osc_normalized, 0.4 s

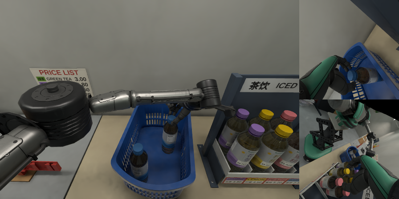R 362 -479 396, 24 8 -97, -29 96 1, 46, tips 15 16 124, 23 77 125, 6 77 125, -10 40 66, -22 39 60. L 544 -95 220, 4 41 -91, -99 10 0, 40, tips 15 -20 124, 24 -75 125, 6 -75 125, -10 -41 66, -21 -39 59. Base. Head 0 28. Camera 149 -1 590, 82 0 -58, 0 -100 0

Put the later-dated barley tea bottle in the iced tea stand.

[0.000, 0.000, 0.000, 0.000, 0.000, 0.000, 0.05, 0.000, 0.000, 0.000, 0.000, 0.000, 0.000, 0.000, 0.000, 0.000, 0.000, 0.000, 0.000, 0.000, 0.000, 0.000, 0.001, 0.003, -0.042, 0.000, 0.000, 0.000, 0.74, 0.001, -0.059, -0.001, 0.000, 0.059, -0.001, 0.000, 0.057, -0.001, 0.000, 0.000, 0.000, 0.000, 0.000, 0.000, 0.000, 0.000, 0.000, 0.000, 0.000]
